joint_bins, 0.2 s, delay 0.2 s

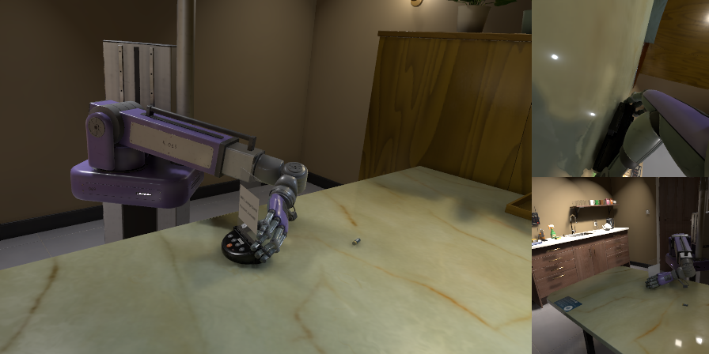R joints -75 82 63 -67 -91 29, 367 435 17, 45 -75 -50, 87 50 2, 93, tips 15 -20 117, 21 112 114, 3 112 118, -14 107 118, -29 105 96. Torso joints 453. Camera 1174 510 443, -95 -6 -31, -8 99 7

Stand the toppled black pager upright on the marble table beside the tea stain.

128 128 128 128 128 128 255 128 128 128 128 128 128 128 128 128 128 128 128 128 127 129 128
